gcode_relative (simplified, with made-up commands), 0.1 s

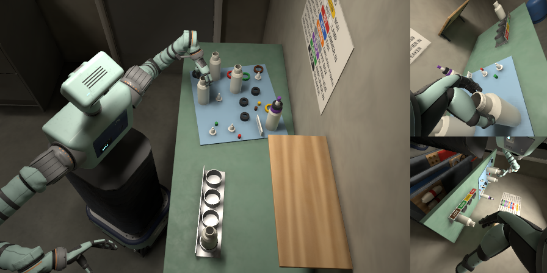R 405 -377 247, 84 9 -53, -10 99 0, 81, tips 13 -10 103, 18 89 104, 3 90 105. L 218 494 160, 0 0 -100, -97 25 0, 51, tips 13 -7 105, 20 -71 105, 5 -71 105. Base. Camera 792 -420 1306, -29 47 -83, 85 53 0

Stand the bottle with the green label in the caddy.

T2 G91 G1 X0.0 Y0.0 Z0.0 A0.0 B0.0 C0.0 S42.7
T2 M100 (thumb) 0.0 -1.0 0.0
T2 M100 (index) 0.0 1.0 0.0
T2 M100 (middle) 0.0 1.2 0.0
